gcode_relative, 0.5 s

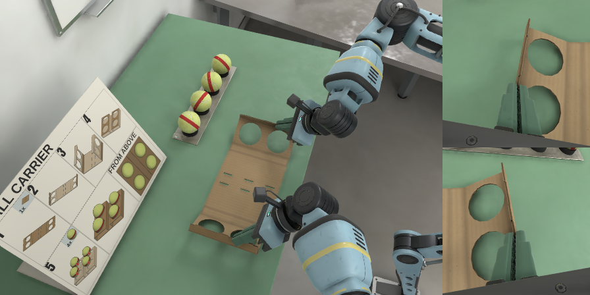R 604 -172 68, 62 -35 -70, -9 -92 38, 2. L 640 190 70, 68 24 -70, -8 -92 -39, 2. Base. Camera 581 549 904, 16 -58 -80, -97 -26 -1

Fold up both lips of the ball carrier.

T1 G91 G1 X0.0 Y1.5 Z10.8 A9.3 B-0.9 C0.0 S0.0
T2 G91 G1 X0.0 Y-1.4 Z11.6 A-9.3 B0.9 C0.2 S0.1
